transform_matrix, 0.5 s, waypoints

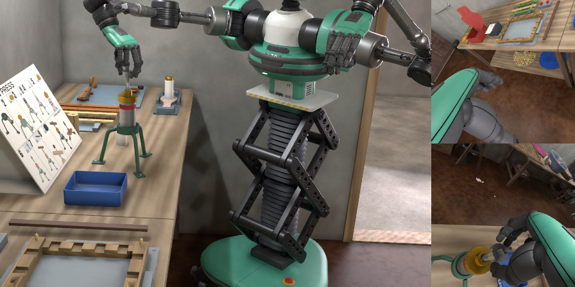R 604 -183 1097, 1 1 -100, -9 100 1, 33, tips 15 23 124, 24 71 126, 6 71 126, -10 40 66, -22 39 60. L 418 398 1198, 0 0 -100, -100 0 0, 96, tips 15 12 123, 21 -106 124, 4 -106 125, -13 -107 122, -28 -104 102. Base. Camera 1637 1009 1472, -73 -59 -35, -65 76 5
right matrix: -0.996 -0.093 0.008 0.604 -0.093 0.996 0.007 -0.183 -0.008 0.006 -1.000 1.097; gripper: 0.033; thumb: 0.015 0.023 0.124; index: 0.024 0.071 0.126; middle: 0.006 0.071 0.126; ring: -0.010 0.040 0.066; little: -0.022 0.039 0.060
left matrix: -0.001 -1.000 0.003 0.418 -1.000 0.001 -0.002 0.398 0.002 -0.003 -1.000 1.198; gripper: 0.096; thumb: 0.015 0.012 0.123; index: 0.021 -0.106 0.124; middle: 0.004 -0.106 0.125; ring: -0.013 -0.107 0.122; little: -0.028 -0.104 0.102
base: 0.000 0.000 0.000

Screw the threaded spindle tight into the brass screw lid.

right matrix: -0.978 -0.208 0.001 0.602 -0.208 0.978 -0.003 -0.183 0.000 -0.003 -1.000 1.098; gripper: 0.034; middle: 0.006 0.072 0.125; little: -0.021 0.039 0.059
left matrix: -0.001 -1.000 0.003 0.417 -1.000 0.001 -0.002 0.398 0.002 -0.003 -1.000 1.198
